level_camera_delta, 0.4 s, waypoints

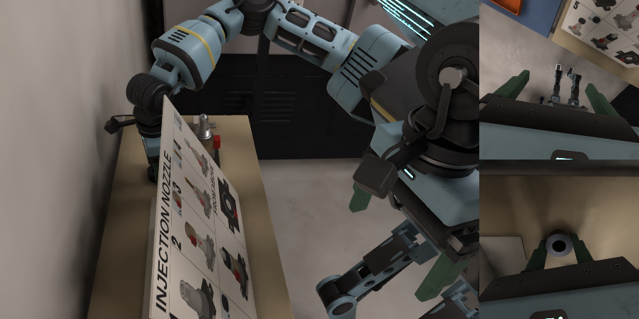R -148 621 678, 1 100 0, -34 0 94, 46. L 187 325 264, 0 100 0, -34 0 94, 110. Base. Camera 636, 5 64 76, 100 -7 0

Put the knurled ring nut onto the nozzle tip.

R500493500500500500490 B500500500
